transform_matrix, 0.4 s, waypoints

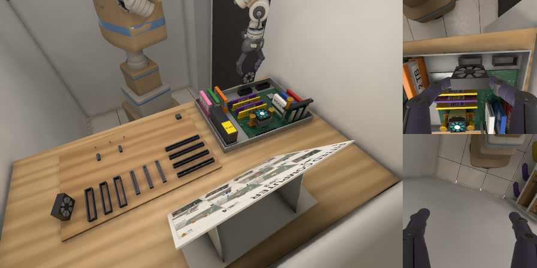R 404 -243 379, 0 0 -100, 0 100 0, 126, tips 0 -74 146, 0 74 147. L -224 659 131, 0 0 -100, -95 32 0, 54, tips 0 35 146, 0 -35 146. Base. Camera 416 1101 602, -41 -50 -76, -75 66 -3
right matrix: -1.000 0.000 -0.003 0.404 0.000 1.000 0.000 -0.243 0.003 0.000 -1.000 0.379; gripper: 0.126; thumb: 0.000 -0.074 0.146; index: 0.000 0.074 0.147
left matrix: -0.320 -0.947 -0.002 -0.224 -0.947 0.320 0.001 0.659 0.000 0.002 -1.000 0.131; gripper: 0.054; thumb: 0.000 0.035 0.146; index: 0.000 -0.035 0.146
base: 0.000 0.000 0.000

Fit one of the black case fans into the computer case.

right matrix: -1.000 0.000 -0.002 0.404 0.000 1.000 0.000 -0.243 0.002 0.000 -1.000 0.380
left matrix: -0.320 -0.948 -0.003 -0.225 -0.948 0.320 0.010 0.659 -0.009 0.006 -1.000 0.097; gripper: 0.039; thumb: 0.000 0.012 0.140; index: 0.000 -0.002 0.136
